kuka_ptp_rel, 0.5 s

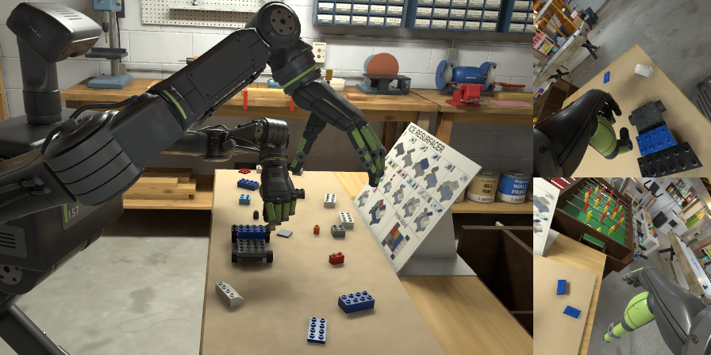R joints 113 18 -74 67 -107 96 -133, 584 -82 336, 0 0 -100, 100 0 0, 96, tips 15 -12 123, 21 106 124, 4 106 125, -13 107 122, -28 104 102. L joints 59 60 -46 114 95 -76 -20, 426 203 89, 0 0 -100, -39 92 0, 13, tips 17 -27 106, 17 -67 107, 6 -43 74, -10 -40 64, -22 -39 59. Torso joints 322. Base. Camera 640 -781 563, -21 92 -33, 97 24 5

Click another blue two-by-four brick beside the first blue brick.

R: PTP_REL {A1 0.11, A2 0.02, A3 0.04, A4 0.25, A5 0.03, A6 0.15, A7 0.20}
L: PTP_REL {A1 8.29, A2 -21.83, A3 -6.21, A4 -23.40, A5 -12.36, A6 -0.33, A7 2.59}
L: GRIP(13.9)
L: SET_ring({ring_x 0.0, ring_y 0.0, ring_z 1.2})
L: SET_little({little_x 0.4, little_y 0.1, little_z 1.2})
